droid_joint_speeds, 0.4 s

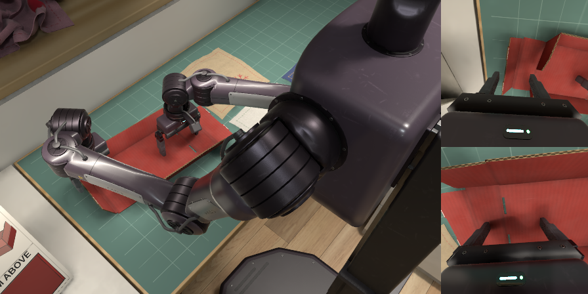R joints 21 -7 -24 64 -20 -85 51, 506 -6 15, 1 0 -100, 11 99 0, 110. L joints 26 -1 21 70 -69 -100 -132, 539 264 83, 0 0 -100, -2 -100 0, 66. Torso joints 820. Base. Camera -75 503 979, 39 -47 -79, -74 -67 3

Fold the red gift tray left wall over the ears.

[0.00, 0.00, 0.00, 0.00, 0.00, 0.00, 0.00, 0.00, 0.01, 0.17, -0.20, -0.18, 0.01, 0.24, -0.06, 0.40, 0.000, 0.000, 0.000, 0.000]
